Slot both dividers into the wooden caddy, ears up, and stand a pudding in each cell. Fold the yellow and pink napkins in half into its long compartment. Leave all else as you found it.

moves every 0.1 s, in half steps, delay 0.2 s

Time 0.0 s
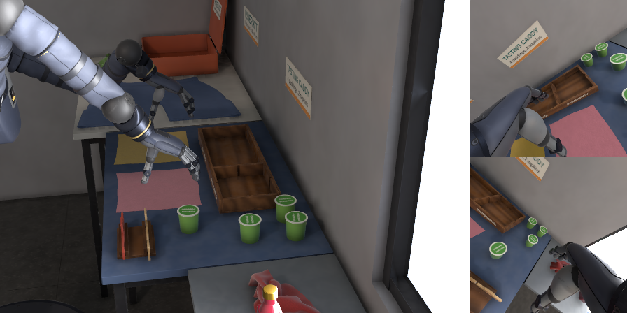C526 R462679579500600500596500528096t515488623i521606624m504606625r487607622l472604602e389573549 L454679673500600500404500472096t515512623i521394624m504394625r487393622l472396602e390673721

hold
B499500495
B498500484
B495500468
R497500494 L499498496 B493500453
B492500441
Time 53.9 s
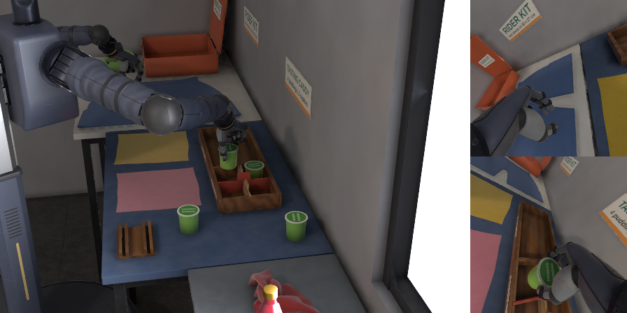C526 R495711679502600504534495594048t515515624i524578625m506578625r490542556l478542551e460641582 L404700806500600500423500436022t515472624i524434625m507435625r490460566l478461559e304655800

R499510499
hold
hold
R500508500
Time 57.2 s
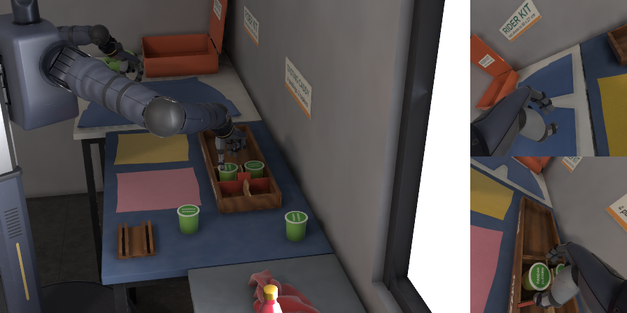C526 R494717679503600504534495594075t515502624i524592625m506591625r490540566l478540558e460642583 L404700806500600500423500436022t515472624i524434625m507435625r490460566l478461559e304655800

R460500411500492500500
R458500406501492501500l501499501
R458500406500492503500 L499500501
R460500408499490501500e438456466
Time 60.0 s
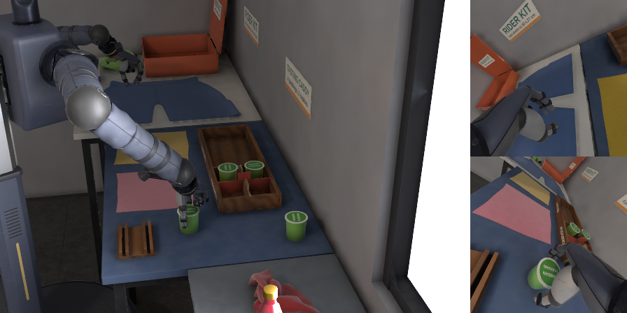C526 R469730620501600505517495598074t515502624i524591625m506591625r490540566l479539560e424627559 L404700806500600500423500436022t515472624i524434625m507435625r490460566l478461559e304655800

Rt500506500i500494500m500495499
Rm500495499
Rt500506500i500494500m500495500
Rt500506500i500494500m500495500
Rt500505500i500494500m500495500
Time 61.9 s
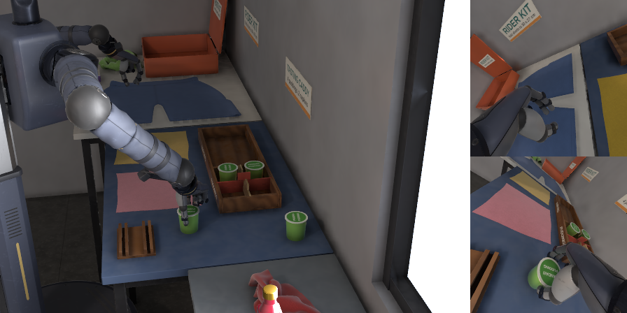C526 R469730620501600505517495598048t515515624i524578625m506578625r490540561l479540555e424627559 L404700806500600500423500436022t515472624i524434625m507435625r490460566l478461559e304655800

R499456501t501515498r500501498l500501498
R501440501
R503424503503500500500
R514424511r500501499l500501499
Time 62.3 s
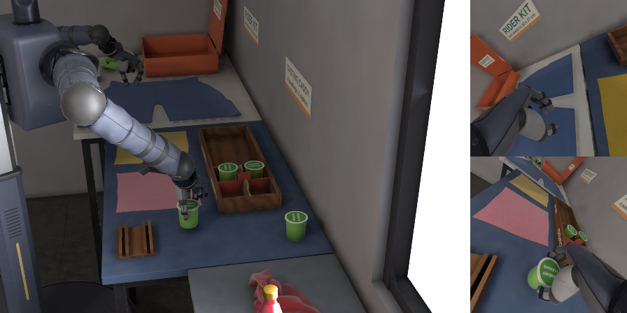C526 R469724620501600505517495598048t515515624i524577625m507577625r490540558l479540553e421623559 L404700806500600500423500436022t515472624i524434625m507435625r490460566l478461559e304655800

R531440523500502500500
R552464539499506501500e544486513
R569484553500508500500t502515498i498492499r499501499l500501499e572502522
R579496560500508500500
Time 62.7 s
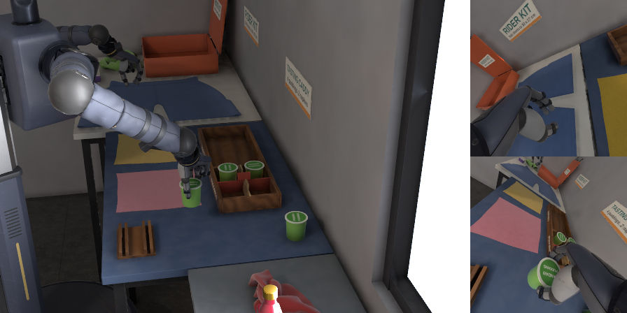C526 R472709622501600505518495598048t515515624i524577625m507577625r490541557l478541552e417617558 L403700806501600500423500436022t515472624i524434625m507435625r490460566l478461559e304655800

R582498560500508500500
R582498560501508499500
R579498560501508499500
R579498560500508500500
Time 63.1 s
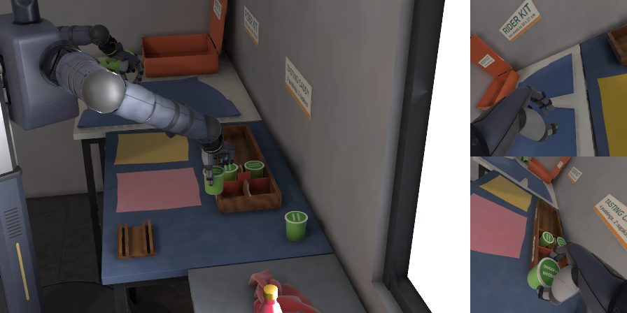C526 R489707635501600505524495597048t516515624i523578625m506577625r490542556l478542551e434620564 L404700806500600500423500436022t515472624i524434625m507435625r490460566l478461559e304655800

R580498562499508499500
R579500560500508497500
R572506556501508499500
R558518544499506499500t500515498r500501499
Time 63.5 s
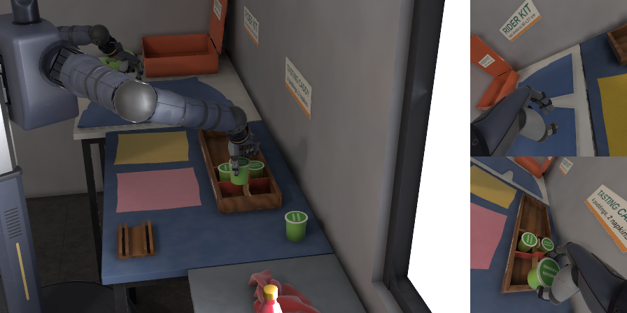C526 R506707649501600505529495595048t516515624i523578625m506577625r490542556l478542551e449629572 L404700806500600500423500436022t515472624i524434625m507435625r490460566l478461559e304655800

R538534527499504499500
R518540513
R506534503
R499520499
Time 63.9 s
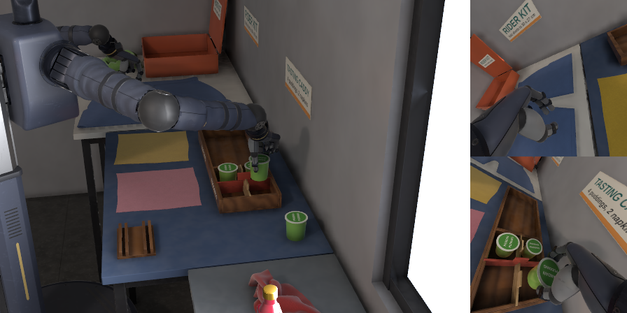C526 R519711659501600505534495594048t515515624i523578625m506577625r490543556l478542551e459638581 L404700806500600500423500436022t515472624i524434625m507435625r490460566l478461559e304655800

hold
R497500500
hold
R500500500
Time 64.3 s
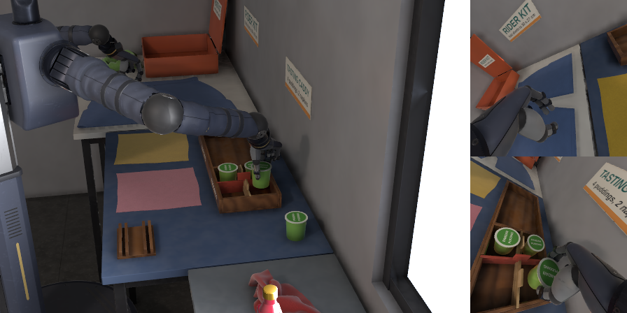C526 R520716659501600505534495594048t515515624i523578625m506577625r490543556l478542551e460640583 L404700806500600500423500436022t515472624i524434625m507435625r490460566l478461559e304655800

R500504500
R499512501499500499500
R500524503
R500534503
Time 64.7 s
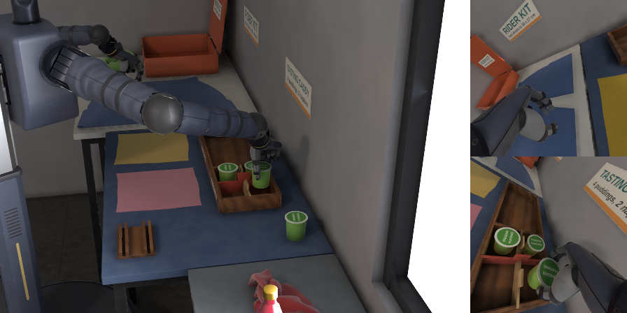C526 R520717659502600505534495594048t515515624i523578625m506577625r490543556l478542551e460640583 L404700806500600500423500436022t515472624i524434625m507435625r490460566l478461559e304655800

R500536503
R500534500
R499526499
R500516497
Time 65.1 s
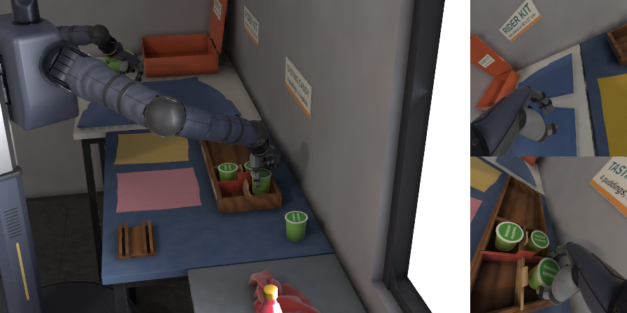C526 R520724660502600504534495594048t515515624i523578625m506577625r490543556l478542551e461643585 L404700806500600500423500436022t515472624i524434625m507435625r490460566l478461559e304655800

R500508497499500499500
R500502500
R500500503
Rt499515498i500492499
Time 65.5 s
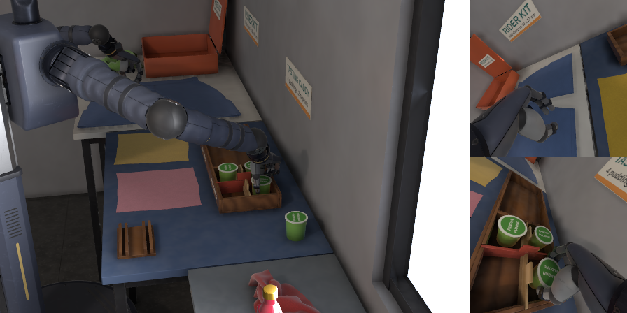C526 R520728659502600504534496594048t515515624i523578625m506577625r490543556l478542551e462645586 L404700806500600500423500436022t515472624i524434625m507435625r490460566l478461559e304655800

hold
Rt500507499i500496499m500497499
Rt501500500i499500500m500499500
Rt501498500i499502500m500501500
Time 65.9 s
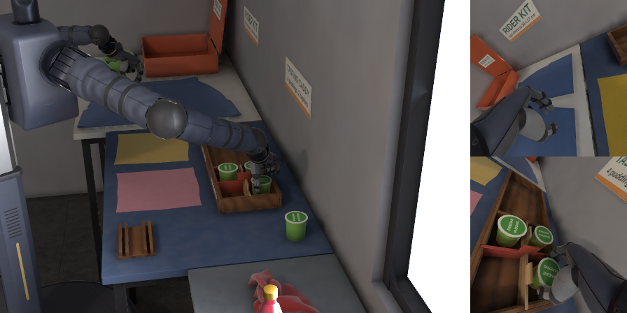C526 R520728660503600504534496594048t514515624i524578625m506577625r490543556l478542551e462645586 L404700806500600500423500436022t515472624i524434625m507435625r490460566l478461559e304655800

Rt501498500i499503500m500503500
Rt501497500i500504500m500504500
Rt500493500i500508500m500508500r500499502l500499501
Rt500490500i500510500m500511500r500498506l501497503
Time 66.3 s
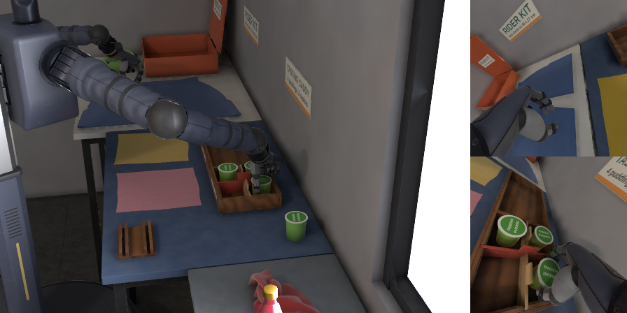C526 R520728660503600504534496594052t515512624i523580625m506579625r490543556l478542551e462645586 L404700806500600500423500436022t515472624i524434625m507435625r490460566l478461559e304655800

Rt500493500i500508500r500499504l500498504
Rr500497504l501499506
Rr500499505
Rt500498500i501503500l501499504
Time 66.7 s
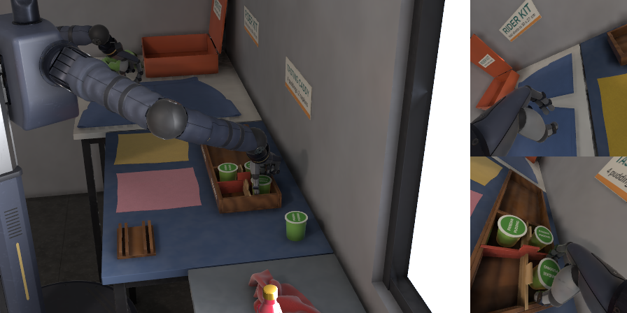C526 R520728660503600504534496594071t515504624i523589625m506590625r490541560l478540553e462645586 L404700806500600500423500436022t515472624i524434625m507435625r490460566l478461559e304655800

Rr500501503l500500502
R500494500t499497500r500500502
R499480501i501504500r500500501l500500501
R500460500
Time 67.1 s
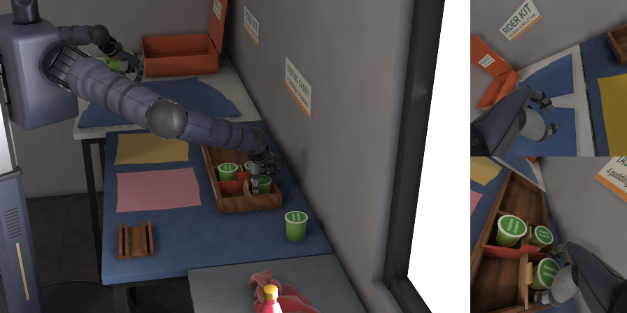C526 R520728660503600504534496594072t516504624i523589625m506591625r490540565l479539559e462645586 L404700806500600500423500436022t515472624i524434625m507435625r490460566l478461559e304655800

R500442497t500500499i499500500
R503444492500506500500t500501500i499498500
R507464482500516500500
R512482475501524501500i500499500
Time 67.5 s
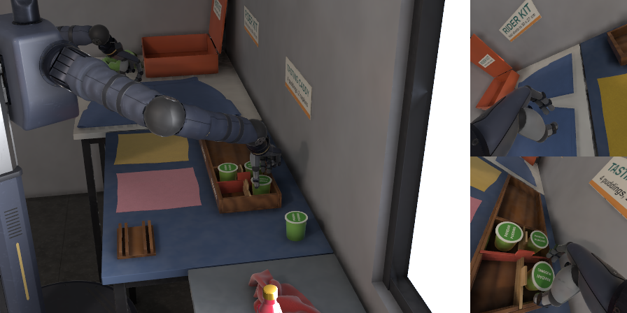C526 R520720660503600504534496594076t515501624i524593625m506591625r490540566l479539560e461642584 L404700806500600500423500436022t515472624i524434625m507435625r490460566l478461559e304655800

R513492468501532501500
R512500466500536500500
R513500468500538500500
R514500469500538500500
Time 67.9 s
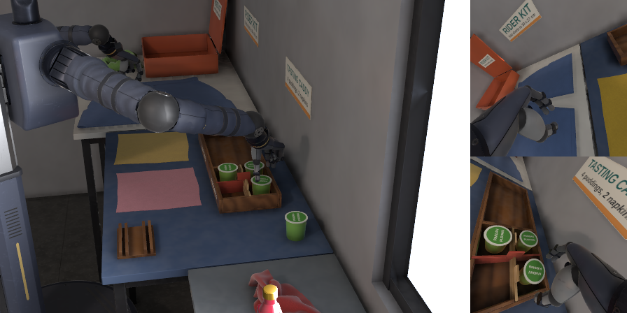C526 R522715655503600504547495588074t515502624i523591625m506591625r490540566l479539560e458638580 L404700806500600500423500436022t515472624i524434625m507435625r490460566l478461559e304655800

R513500470500536500500
R513500468500536500500
R513500468500538500500
R513500470500538500500
